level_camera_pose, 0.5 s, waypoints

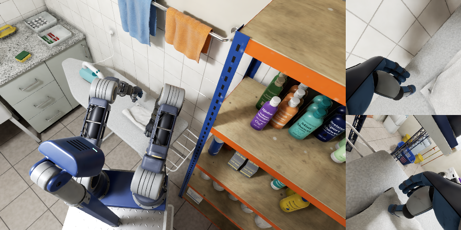R -60 1176 619, 0 100 0, -60 0 -80, 37, tips 12 14 105, 18 64 105, 3 65 105, -11 64 102. L -170 1147 872, 0 100 0, -62 0 -78, 17, tips 12 -24 104, 18 -54 105, 3 -55 105, -11 -55 102. Camera 2106, 5 84 54, 100 -6 0
R485794405500600500440500420037t500500500i500500500m500500500r500500500 L458787468500600500438500422017t500500500i500500500m500500500r500500500

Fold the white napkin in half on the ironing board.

R499785419500600500440500420037m500501500 L458787468500600500438500422018
